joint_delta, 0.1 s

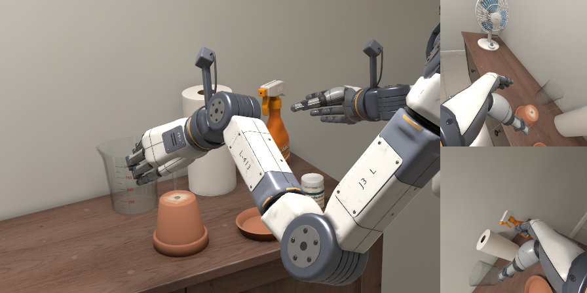R joints -40 42 5 131 142 60 -3, 376 -382 1044, 97 0 -22, -4 -98 -20, 96, tips 15 -12 123, 21 106 124, 4 106 125, -13 107 122, -28 104 102. L joints 31 12 -41 103 9 -65 98, 532 -52 1062, 29 -76 -59, -88 -45 14, 96, tips 15 12 123, 21 -106 124, 4 -106 125, -13 -107 122, -28 -104 102. Torso joints 698. Camera 58 988 1534, 32 -87 -38, -94 -32 -5

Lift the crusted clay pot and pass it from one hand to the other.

R500517515486524467514500 L580455422368506549468500
